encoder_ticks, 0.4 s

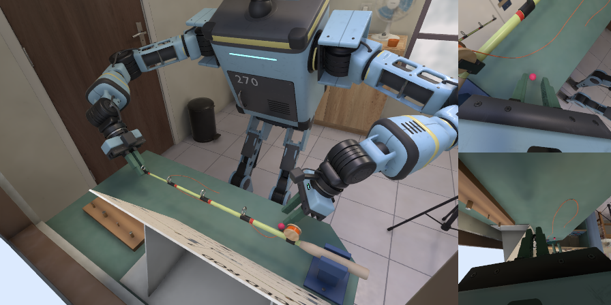R joints 103 48 -87 90 -65 49 111, 575 -148 84, 13 70 -70, -98 -3 -21, 7. L joints 89 72 -75 115 -92 52 -22, 482 280 51, 27 -46 -85, -87 -49 -1, 28. Torso joints 398. Base. Camera 874 390 562, -64 -46 -61, -55 84 -5
3225,2593,1062,3073,1313,2611,3310,7,3062,2868,1193,3359,1004,2643,1793,28,398,0,0,2048

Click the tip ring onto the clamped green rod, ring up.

3229,2593,1063,3074,1312,2613,3314,32,3066,2835,1145,3329,976,2605,1800,28,398,0,0,2048
